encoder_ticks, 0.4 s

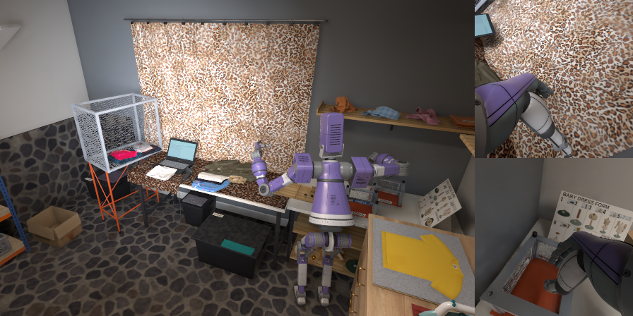R joints 131 85 -113 103 -130 96 -37, 431 -567 210, 30 -15 -94, -44 -90 0, 32, tips 15 24 124, 23 70 125, 6 71 125, -10 40 66. L joints 41 41 32 106 73 -52 65, 559 411 423, 67 -74 -2, -74 -67 0, 96, tips 15 12 123, 21 -106 124, 4 -106 125, -13 -107 122. Torso joints 398. Base. Camera -1641 557 1340, 90 4 -43, 4 -100 1
3542,3011,763,3224,574,3135,1628,32,15,24,124,23,70,125,6,71,125,-10,40,66,2515,2516,2407,3258,2880,1462,2792,96,15,12,123,21,-106,124,4,-106,125,-13,-107,122,398,0,0,2048

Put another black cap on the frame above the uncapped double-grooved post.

3554,2908,722,3396,671,3259,1864,32,15,24,124,23,70,125,7,71,125,-10,40,66,2514,2515,2407,3258,2880,1462,2791,96,15,12,123,21,-106,124,4,-106,125,-13,-107,122,399,0,0,2048
